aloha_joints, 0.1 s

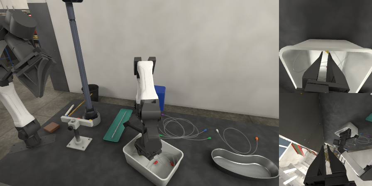R joints 48 -14 66 80 103 -32, 281 -144 373, 65 39 -66, -76 38 -52, 11. L joints 18 17 105 56 88 34, 346 177 34, 2 -4 -100, -29 96 -5, 18. Camera 777 -7 602, -81 33 -49, 38 92 0
[0.309, 0.300, 1.829, 0.978, 1.536, 0.602, 0.24, 0.844, -0.240, 1.156, 1.393, 1.796, -0.566, 0.15]

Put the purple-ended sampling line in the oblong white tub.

[0.309, 0.296, 1.815, 0.999, 1.536, 0.598, 0.24, 0.844, -0.240, 1.156, 1.393, 1.796, -0.566, 0.15]
